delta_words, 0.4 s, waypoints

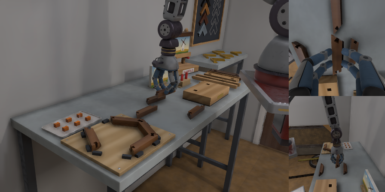R 107 352 1048, 0 100 0, -75 0 66, 21, tips 18 -18 146, 18 19 146, -18 18 146, -18 -18 146. Base. Camera 1252, 2 35 94, 100 -5 0

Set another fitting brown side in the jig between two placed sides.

R left 64 up 13 near 146 cw 21 close 15t500512495i500482493m500480493r500519492 B500500500
